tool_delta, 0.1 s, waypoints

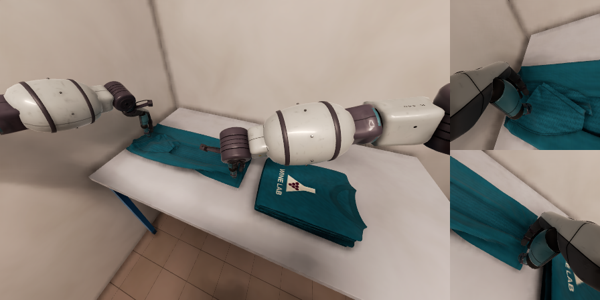R 47 497 405, -2 100 -6, 38 6 92, 22, tips 21 37 153, 30 79 154, 6 79 155. L -405 473 650, 2 99 -10, 26 -10 -96, 23, tips 22 -36 153, 30 -79 154, 6 -79 154. Base. Head 9 43. Camera 562, 0 68 73, 100 0 0

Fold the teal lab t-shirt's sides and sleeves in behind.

R500501504496500500501t500500500i500500500m500500500 L482516502497500499499t500500500i500500500m500500500 B501500500 E495503
